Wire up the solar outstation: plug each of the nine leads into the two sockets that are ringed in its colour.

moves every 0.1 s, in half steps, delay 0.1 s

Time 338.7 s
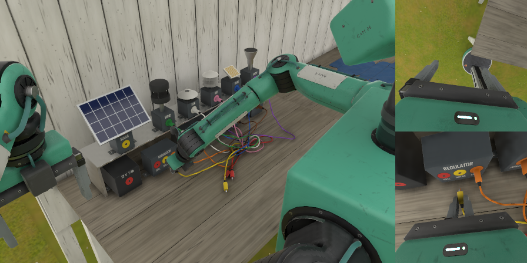C535 R469693467465585539574500567013e566604475 L438594329500600499569501572110e440578245

hold
hold
hold
R506498500
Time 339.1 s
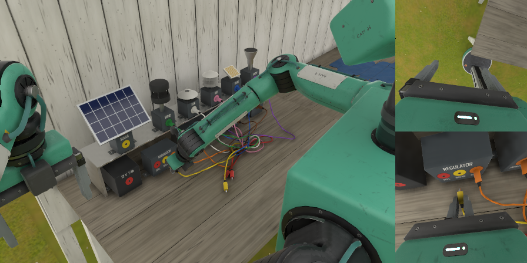C535 R469693467465585539574500567013e566604475 L438594329500600499569501572110e440578245

hold
hold
R502498501
hold
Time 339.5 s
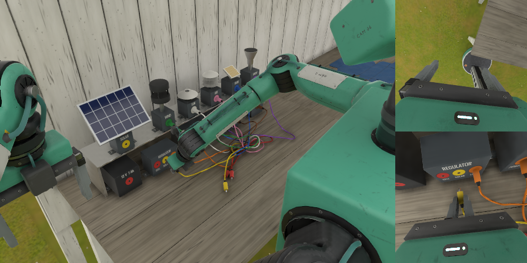C535 R470693467465585539574500567013e567604475 L438594329500600499569501572110e440578245

hold
hold
hold
hold
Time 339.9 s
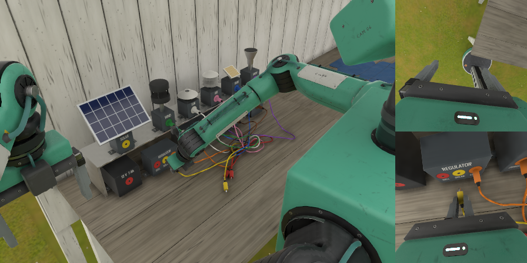C535 R470693467465585539574500567013e567604475 L438594329500600499569501572110e440578245

hold
hold
R494492516
R485488531
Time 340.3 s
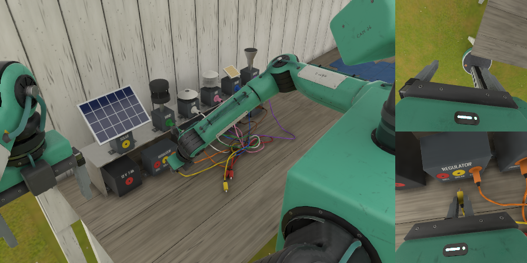C535 R469692468465585539574500567013e567604475 L438594329500600499569501572110e440578245

R481490532
R483496523
R487498516
R491498513500500502500
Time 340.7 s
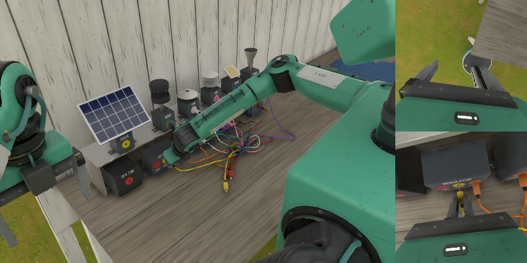C535 R465691474465585539574500567013e566604475 L438594329500600499569501572110e440578245

R491498513503500505500e488500495
R489500513503498505500
R489498515495500497500
R487498516489500490500
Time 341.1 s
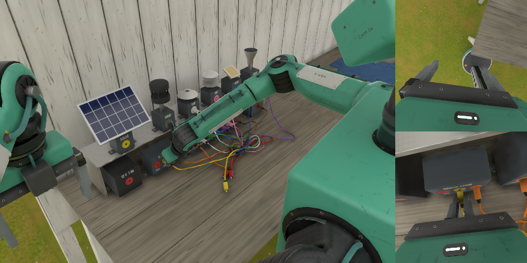C535 R464691475465585538574500567013e564603474 L439594328500600499569501572110e440578245

R486500518500500500500
R486502518514500513500
R491502515508500508500
R493500512498500499500e493494496
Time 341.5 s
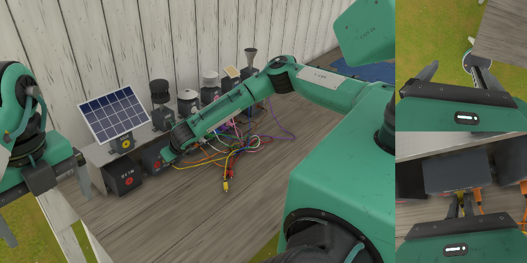C535 R463691476464585540574500567013e564604474 L439594329500600499569501572110e440578246

R497500505498500500500
R504500499506500507500
R505500497506498509500
hold
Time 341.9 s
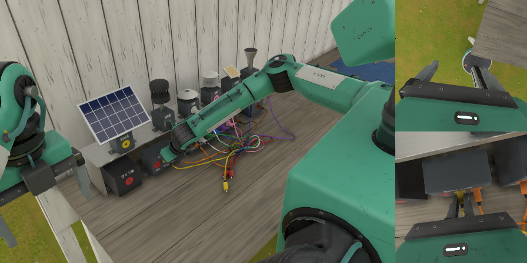C535 R463691476463584540574500567013e564603474 L438594329500600499569501572110e440578246

hold
hold
R503500497500500500511
hold
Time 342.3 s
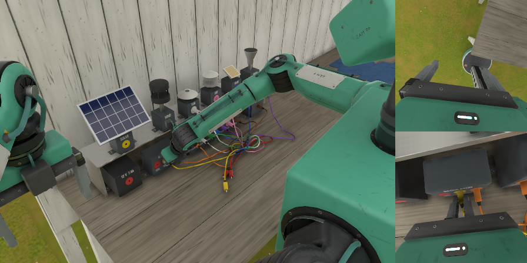C535 R463691476462583540574501568017e565603474 L438594329500600499569501572110e440579245

hold
hold
R506494499
R517476487500496500500
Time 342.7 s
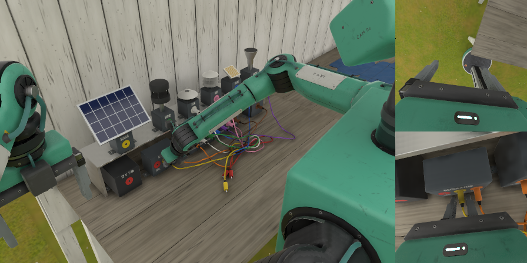C535 R463691476462583540574501568024e565603474 L438594329500600499569501572110e440578245

R529454474500490500500
R537440468500474500500e543454522 Le499500502
R541436467500456498500e556446527 Le499500502
R544436468500442498500e571444527
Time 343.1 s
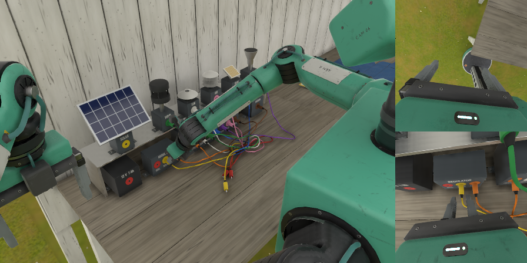C535 R470680470456584533560500580024e574594479 L438594329500600499569501572110e440579245

R544438468498436499500e572444523
R544442470498432499500e566446516
R546448472498430499500
R553456472500432498500
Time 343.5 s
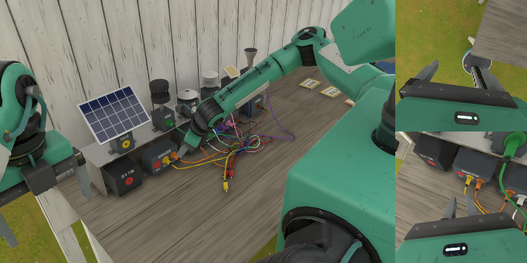C535 R479669463447584508516500599024e589583483 L439594329500600499569501572110e440579245

R557464471500432498500
R561474472500432498500
R564482475500432498500
R568494476500430498500
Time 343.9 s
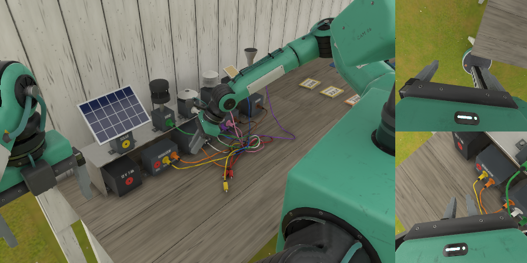C535 R491663458450585483468500595024e603581485 L439594329500600499569501572110e440579245

R570502476500430498500
R571512480500430498500e538538505
R568522483500430500500e523534502
R561540489500432500500e509538502
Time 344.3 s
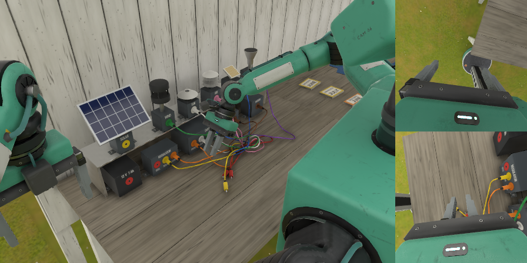C535 R506665453466586462426500567024e612589486 L439594329500600499569501572110e440579245

R552554493502434500500e490542502
R543562497502436500500e473538501
R533564500502440500500
R525566500502450500500
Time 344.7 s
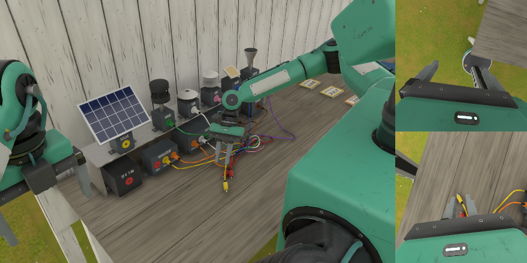C535 R515678453487586451404500527024e609597486 L439594329500600499569501572110e440579245

R517558496500460500500
R513548493500474500500
R509538494502488501500
R505522495502496501500
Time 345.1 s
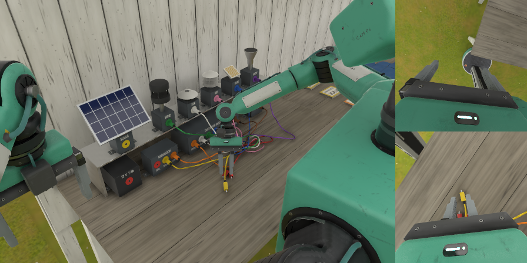C535 R517689452497586450400500506024e604604486 L438594329500600499569501572110e440579245

hold
R502498500500500500500
hold
R500500500502500500500
R500508498515494500500e479486499
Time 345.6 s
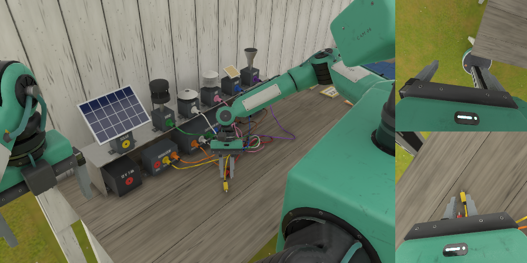C535 R517690452497587450400500506024e603604486 L439594329500600499569501572110e440579245

R500518498527490499500e467478498
R497522497533488500500
R497526497531488500500
R499532496521492501500
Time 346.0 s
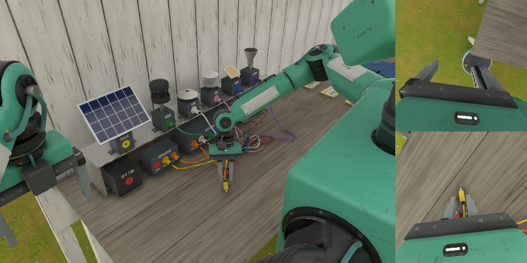C535 R516695451501595469400500497024e597600485 L438594329500600499569501572110e440578245

R501536496
R503530497
R502518500
R502506500
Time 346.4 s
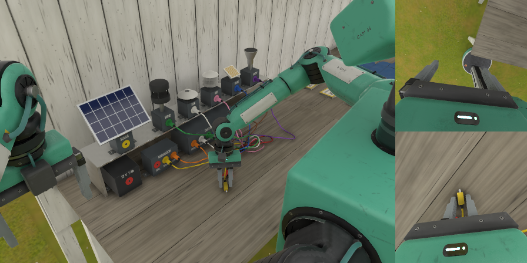C535 R516701451501596473400500496024e594603485 L439594329500600499569501572110e440578245

hold
R502498500500500500476
hold
hold
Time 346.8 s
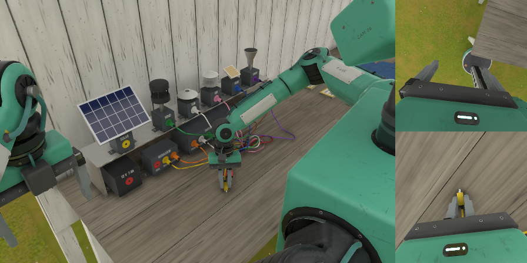C535 R516701451501596473400500496013e594603484 L439594329500600499569501572110e440578245

hold
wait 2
R500468498500504500500e502482501
R493438498498512500500e509464504
R483418498496528501500e516462504
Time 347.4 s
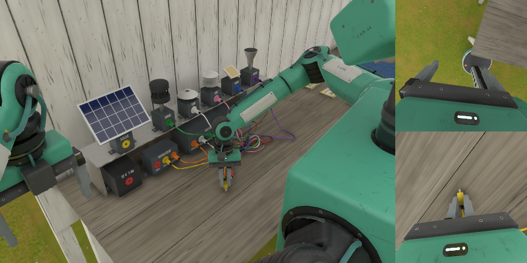C535 R515695451500596472400500500013e595599485 L438594329500600499569501572110e440578245

R476418496494546500500e516466504
R466416496494560501500e515464502
R457422494492564502500e506466500
R445434493493568504500e493470498 Le497502505
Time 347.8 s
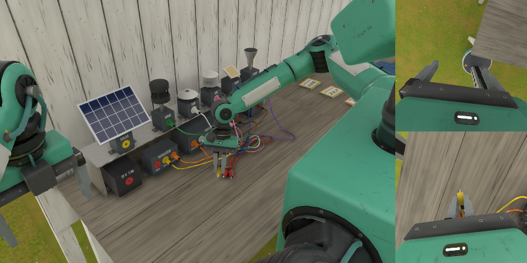C535 R508678450488595470408500539013e599591485 L439594329500600499569501572110e440578245

R436448492493568504500e478474495
R432464493493568506500e469478493
R426470494495568505500
R427480496496568507500
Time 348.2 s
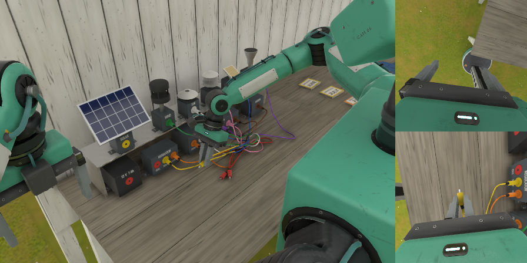C535 R493670449471593476438500578013e593585484 L438594329500600499569501572110e440579245

R429486495496568507500
R429490495498568509500
R429494497498570509500e430476477
R427494498500570508500
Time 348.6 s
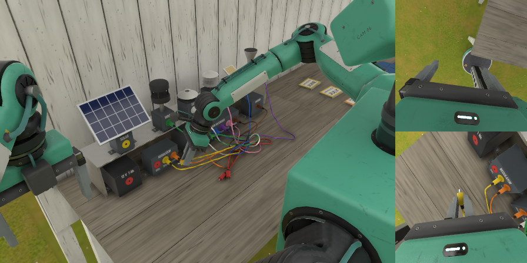C535 R478668448458590492483500598013e581581481 L439594329500600499569501572110e440579245

R427494498500570508500
R427494498500570508500
R425494498502568510500e413508458
R425490498504566509500e407508449
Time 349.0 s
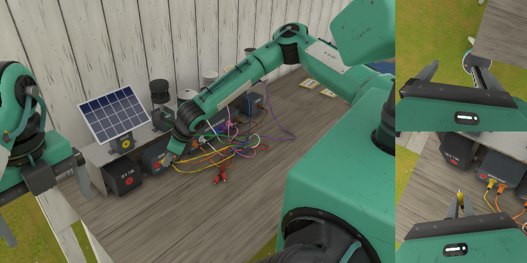C535 R461667448454588515532500595013e564580473 L438594329500600499569501572110e440579245

R425484498504564507500e407510443
R432478499503556505500e417508443
R440476501503548505500e428504444
R451472510503534505500
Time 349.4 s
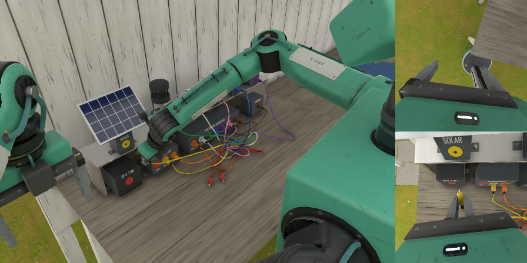C535 R446664448461585535566500575013e547581462 L438594329500600499569501572110e440579245

R463474518501522504500
R478484518500512500500
R489492513
R496498507
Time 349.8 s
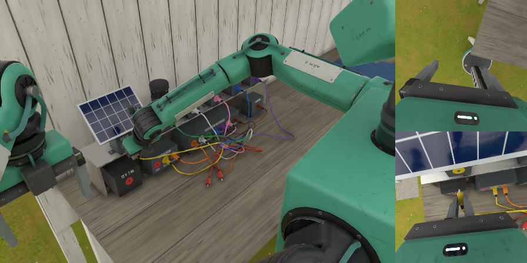C535 R440660451464584540574499567013e542582458 L439594329500600499569501572110e440578245

R499498504
R500498502498500500500
hold
hold
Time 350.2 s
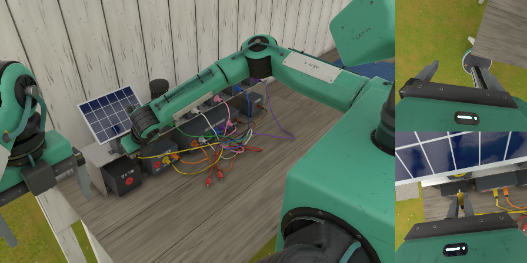C535 R439660452464584540574500567013e542582458 L438594329500600499569501572110e440579245

hold
R498492515
R489488530498500500500
R485490531
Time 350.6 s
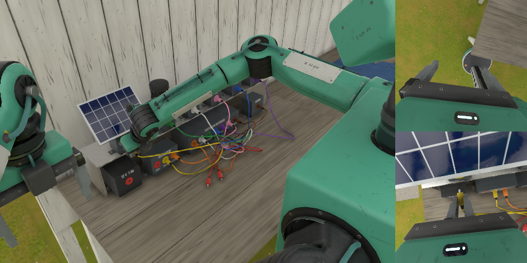C535 R438659455464585539574500567013e542583458 L438594329500600499569501572110e440579245

R485496522
R489498515
R490498511
R491498513503500503500
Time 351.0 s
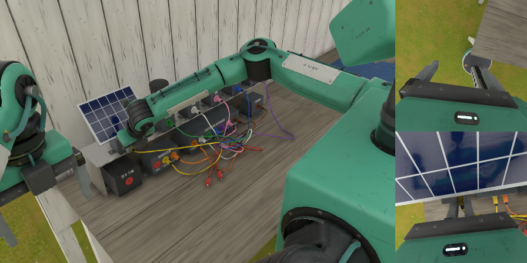C535 R435659459464585539574500567013e541584457 L438594329500600499569501572110e440579245

R489500515503500505500e492504492
R489498513498498500500
R490498511493500496500
R489500513500500502500
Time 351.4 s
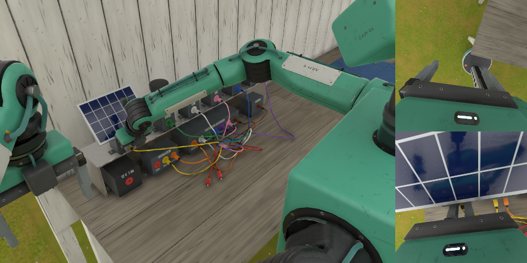C535 R433659461465586538574501567013e540585456 L439594328500600499569501572110e440579245

R489502513508500508500
R492502510503500505500
R494500508496498499500
R499500502498498500500
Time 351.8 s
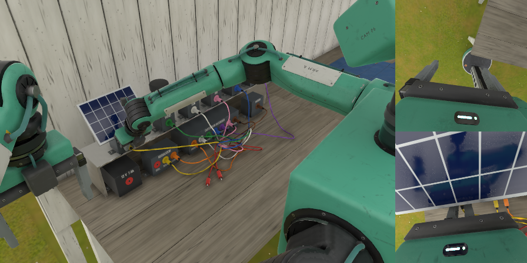C535 R433659461464585538574501567013e540586456 L439594329500600499569501572110e440579246

R505500497505500505500
R507500494506500507500
hold
hold
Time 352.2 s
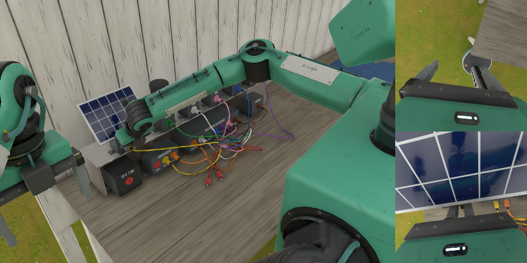C535 R433659461462583541574501567013e541584457 L438594329500600499569501572110e440579246

R505498495500500500511
hold
hold
hold
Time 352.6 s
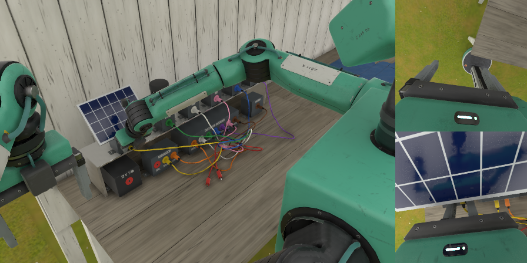C535 R433659460462583541574501567024e541584457 L438594329500600499569501572110e440579245

R508496500
R522480488500498500500e510480506
R540462478500492500500e530460519
R567460481498476499500
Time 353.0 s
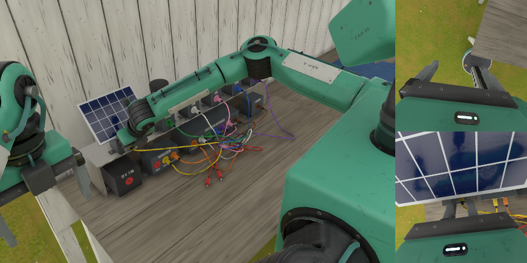C535 R437656458461583540572501569024e544580459 L438594329500600499569501572110e440578245

R591472493498458499483
R607486506498444499500
R610496511497434497500e625488571
R606500510499432496500e624494559
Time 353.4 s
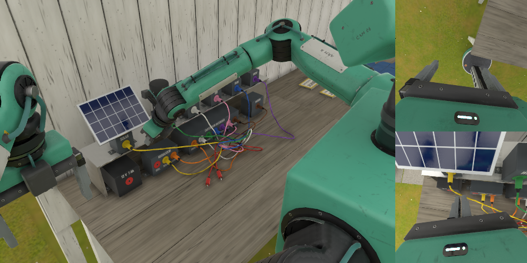C535 R457652458450584522542501591005e567575474 L439594329500600499569501572110e440578245

R601500507500430498500e622504549
R598504506500430498500
R597512508499430496500
R595526507499430496500
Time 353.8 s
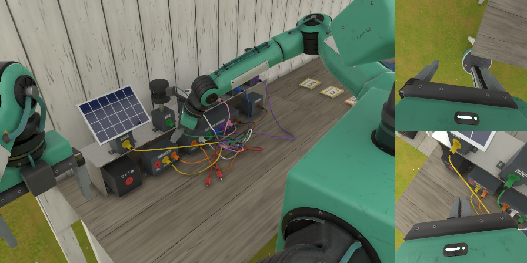C535 R477653459447585496493500600005e592577483 L438594329500600499569501572110e440579245

R590542506500430498500
R580562504500432498500
R569578503500432498500e533572508
R553590499501434498500e505566503
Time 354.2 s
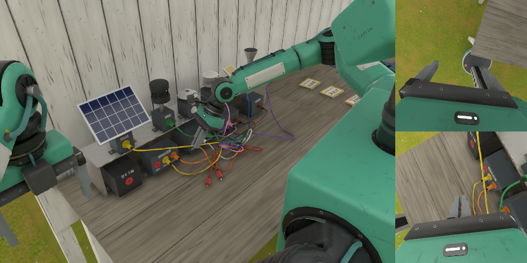C535 R494665461457586472446501584005e606591486 L439594329500600499569501572110e440578245

R541592498502440500500e487566499
R530588495502450500500e481562497
R523574494502462500500e476546496
R515560492502476500500
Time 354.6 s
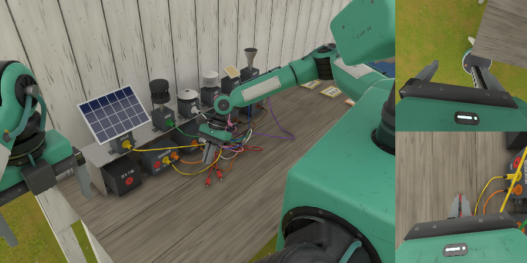C535 R500684460471586459419501559005e603602486 L438594329500600499569501572110e440578245

R507542494
R503522497500496500500
R502506500
hold
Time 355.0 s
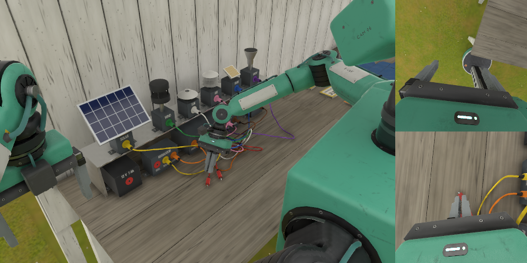C535 R501690459473586458416501555005e602606485 L439594329500600499569501572110e440579245

hold
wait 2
R501498498
hold
hold
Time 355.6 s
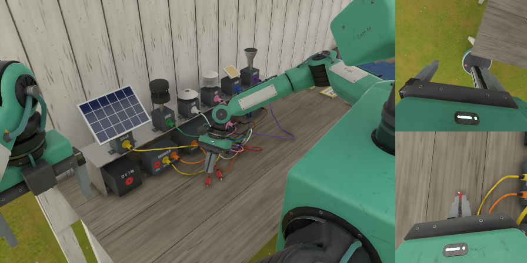C535 R501690459473587458416501555005e601606485 L439594329500600499569501572110e440579245

hold
R519510512513482495523
R538520521524466490500
R546524525528458489500e479484499
R544526526526458489500e479480499
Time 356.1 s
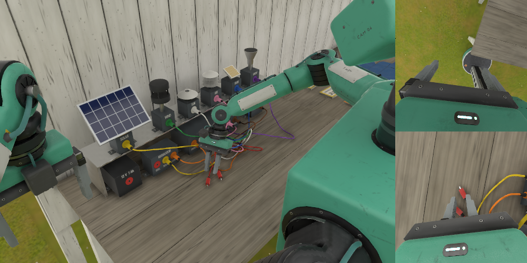C535 R506693462483592464409499541028e599604485 L439594329500600499569501572110e440579245

R532532521517474494500e483496498
R521536511507490496500e493514498
R512530505
R504518501500500500472
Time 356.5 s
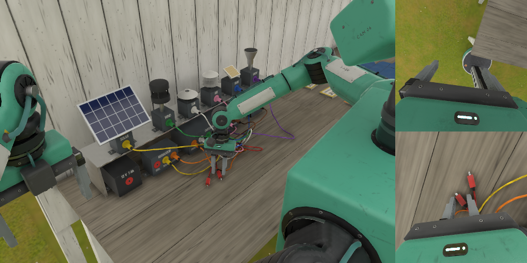C535 R511700466493596472403500525028e598604485 L438594329500600499569501572110e440579245

hold
hold
R502498500
hold
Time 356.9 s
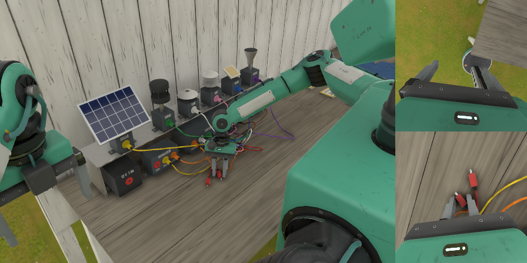C535 R511702466493596472403500525028e597605485 L439594329500600499569501572110e440579245

hold
hold
hold
hold
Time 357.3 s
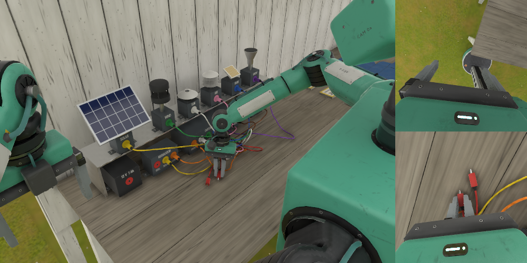C535 R511702466493596472403500526013e597605485 L439594329500600499569501572110e440579245

hold
R501470498500504500500
R499440494500510500500
R491418490499528502500e520460505
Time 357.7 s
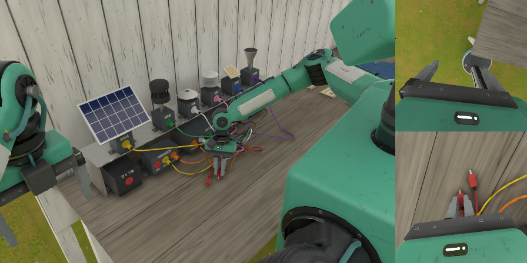C535 R511696466492596472404500529013e599602485 L438594329500600499569501572110e440579245

R485414483495546503500e522456505
R480412478493558504500e524458504
R475418475491562504500e519462501
R467426475493566506500e508464500
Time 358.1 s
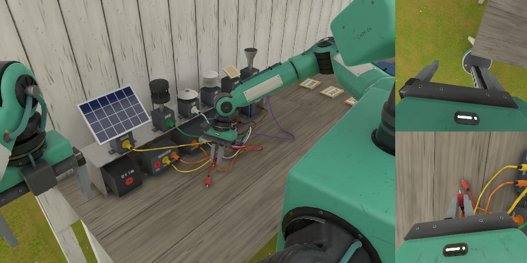C535 R507678462478594474422500563013e605593486 L439594329500600499569501572110e440578245

R456436474493568506500e491466498
R446450475494568508500e476468496
R438466477496566507500e455470493
R432482478496568509500e444478492
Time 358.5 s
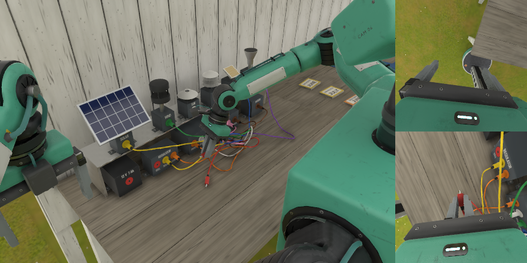C535 R496668457463592484461500592013e601586485 L439594329500600499569501572110e440579245

R430496483498568509500e431486489
R433514486498568509500e424502486
R436526492501568510500e419520483
R441542496501568510500e423536482
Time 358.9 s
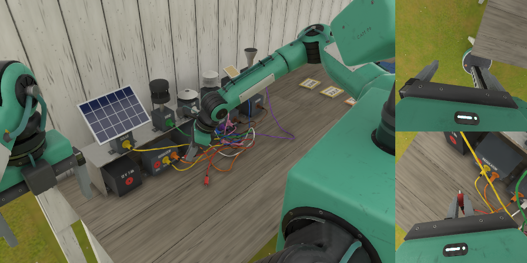C535 R481670454455589504509500600013e586585483 L438594329500600499569501572110e440578245

R447552503502568510500
R454560507504566509500
R461564510504562509500
R466564513504554507500e430562466
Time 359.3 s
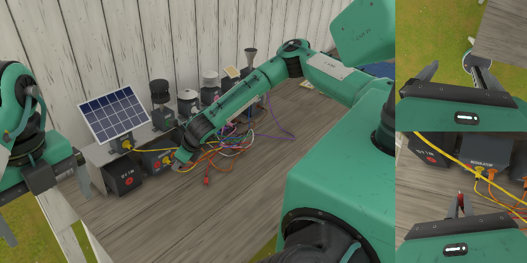C535 R470682455456586527553500585013e571597478 L438594329500600499569501572110e440579245

R467558515503546505500
R470546518503534503500
R476534519502524501500
R482518519
